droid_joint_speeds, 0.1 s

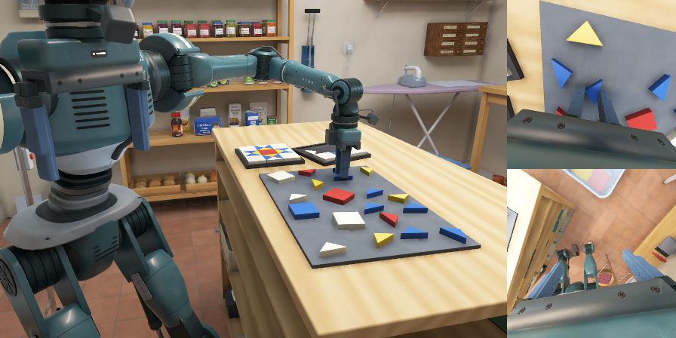R joints 129 55 -101 117 -61 98 -117, 355 -217 253, 0 0 -100, 0 -100 0, 110. L joints 94 82 -103 100 -91 80 58, 400 459 30, 0 0 -100, 65 -76 0, 25. Torso joints 404. Base. Camera 725 -475 376, -51 79 -33, 84 54 -2

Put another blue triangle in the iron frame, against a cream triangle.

[0.00, 0.00, 0.00, 0.00, 0.00, 0.00, 0.00, 0.00, 0.09, 0.03, 0.09, 0.03, 0.04, 0.18, 0.00, 0.83, 0.000, 0.000, 0.000, 0.00]
